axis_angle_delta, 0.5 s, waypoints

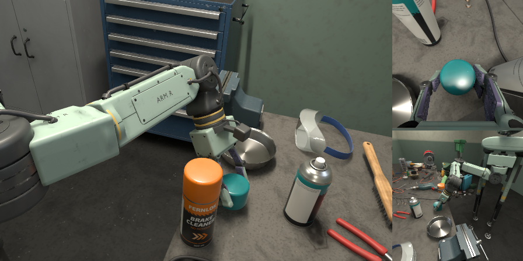R 653 -325 51, 16 -49 -86, -95 -32 0, 64. Camera 340 -662 522, 43 68 -59, 87 -49 7

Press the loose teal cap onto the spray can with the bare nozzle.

position: 1.8 -1.4 9.7; rotation: 0.00 0.01 1.00 20.5; gripper: 5.5
